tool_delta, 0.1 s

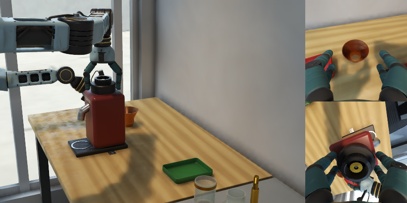R -164 417 1383, -1 100 0, -100 -1 -8, 85, tips 19 -51 132, 19 51 132, -19 50 131, -19 -50 131. L -144 553 1561, 81 57 10, 13 0 -99, 102, tips 19 59 131, 19 -59 131, -19 -59 131, -19 59 131. Base. Camera 642, 0 33 95, 100 -1 0

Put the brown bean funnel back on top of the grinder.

R501501500500500430500t500499500i500500500m500500500r500500500 L500500500500500500499t500499499i500501499m500500500r500501500 B500500500
